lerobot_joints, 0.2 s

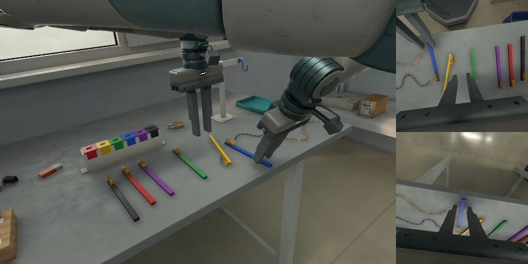R joints 86 -15 -108 100 -126 70 -96, 457 285 24, 36 30 -88, -65 76 0, 30. L joints 114 74 -124 119 90 -77 84, 476 444 99, 0 0 -100, -65 76 0, 26. Torso joints 624. Camera -113 369 369, 90 13 -42, 10 -99 -9
{"right_j1.pos": 85.6, "right_j2.pos": -14.7, "right_j3.pos": -107.6, "right_j4.pos": 99.7, "right_j5.pos": -126.4, "right_j6.pos": 69.7, "right_j7.pos": -95.7, "right_grip.pos": 23, "left_j1.pos": 114.4, "left_j2.pos": 73.8, "left_j3.pos": -124.2, "left_j4.pos": 119.2, "left_j5.pos": 90.4, "left_j6.pos": -77.4, "left_j7.pos": 84.1, "left_grip.pos": 20, "t1.pos": 624.1}

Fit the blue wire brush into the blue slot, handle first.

{"right_j1.pos": 85.0, "right_j2.pos": -14.8, "right_j3.pos": -108.1, "right_j4.pos": 98.9, "right_j5.pos": -127.2, "right_j6.pos": 69.1, "right_j7.pos": -95.8, "right_grip.pos": 23, "left_j1.pos": 114.4, "left_j2.pos": 73.8, "left_j3.pos": -124.2, "left_j4.pos": 119.2, "left_j5.pos": 90.4, "left_j6.pos": -77.4, "left_j7.pos": 84.1, "left_grip.pos": 20, "t1.pos": 624.1}
